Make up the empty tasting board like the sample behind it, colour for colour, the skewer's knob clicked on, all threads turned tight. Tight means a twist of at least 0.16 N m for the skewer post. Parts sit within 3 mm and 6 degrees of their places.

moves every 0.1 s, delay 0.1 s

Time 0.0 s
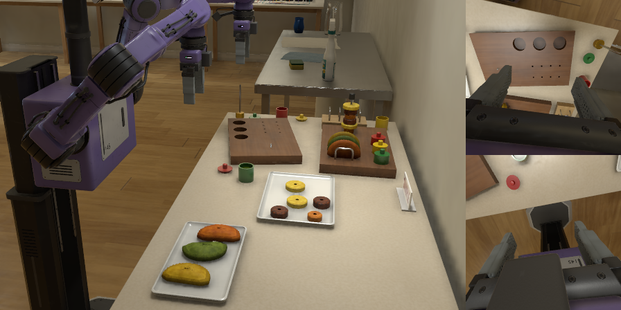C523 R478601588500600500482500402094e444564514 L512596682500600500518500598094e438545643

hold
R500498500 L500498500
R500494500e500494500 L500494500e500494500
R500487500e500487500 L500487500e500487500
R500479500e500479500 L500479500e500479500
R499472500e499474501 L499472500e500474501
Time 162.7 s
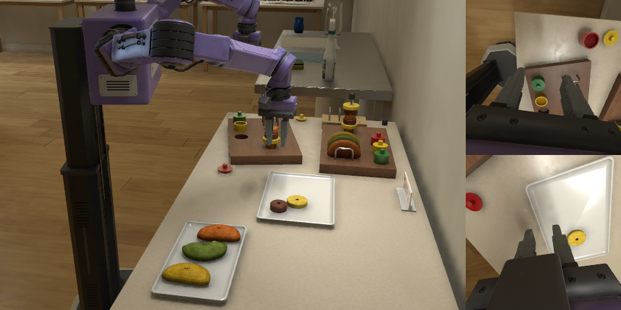C523 R534632583501600500596499471029e472553532 L517612721501600504596500472056e455546775

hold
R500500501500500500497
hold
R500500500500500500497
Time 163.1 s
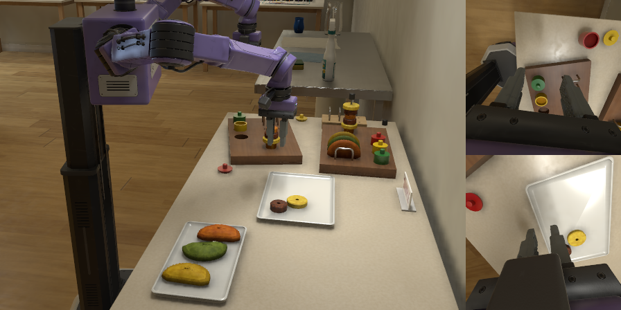C523 R534632583501600500596500471023e472553531 L517612721501600504596500472056e455546775

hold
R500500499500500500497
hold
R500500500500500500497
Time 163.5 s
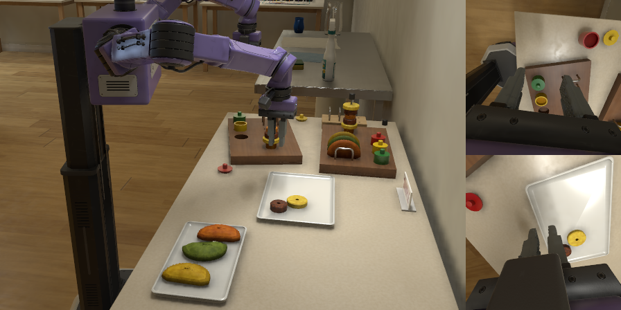C523 R534632583501600500596500471017e472553531 L517612721501600504596500472056e455546775

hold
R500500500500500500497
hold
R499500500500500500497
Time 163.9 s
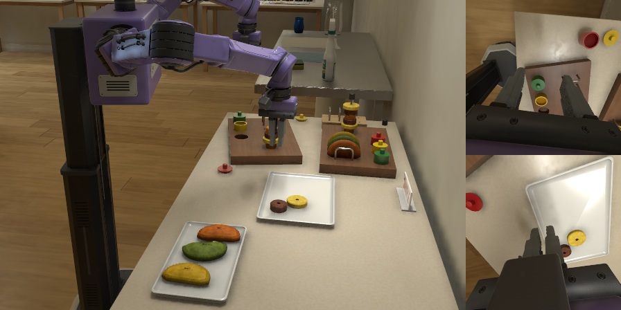C523 R534632583501600500596500471011e472553531 L517612721501600504596500472056e455546775

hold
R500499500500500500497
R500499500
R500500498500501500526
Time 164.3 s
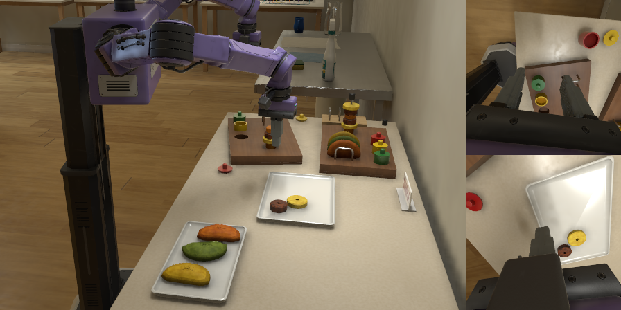C523 R534632583501600500596500471000e472553531 L517612721501600504596500472056e455546775

R500503492500505500500
R500506481500511500500
R500512465500521500500
R500519450500529500534
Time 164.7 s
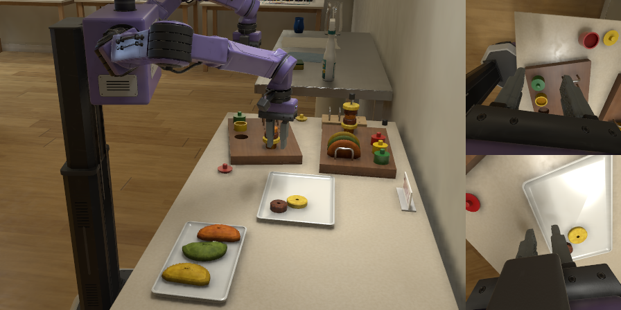C523 R534633580501600500593500464026e471554531 L517612721501600504596500472056e455546775

R500527440500536500500e477517482
R500532436500538500500
R499535437500538501500
R499535442499534501500
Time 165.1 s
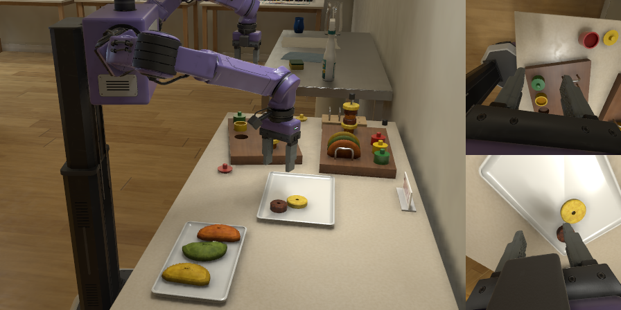C523 R534641561500600500573500431060e464558525 L517612721501600504596500472056e455546775

R499530454499527500500
R500522468499519500500
R500513482500511500500
hold
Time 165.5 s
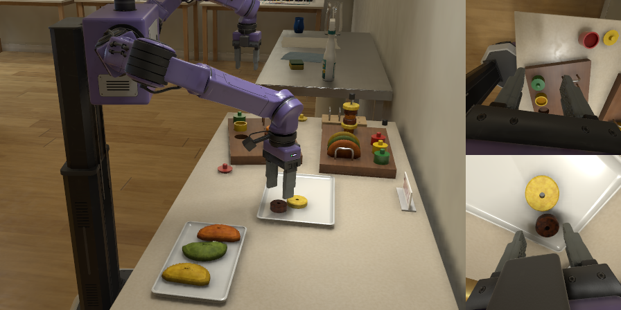C523 R534651547500600500549500413060e461562523 L517612721501600504596500472056e455546775

hold
hold
R500500500499500500497
R500504500499500500496
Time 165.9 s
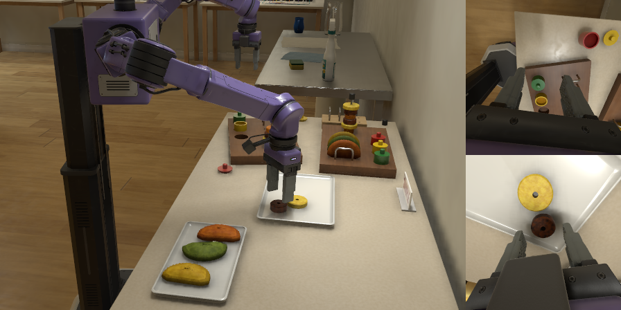C523 R534651546500600500547500412060e461562523 L517612721501600504596500472056e455546775

R499509500
R499517500500500500497
R498523500
R499523500500500499497
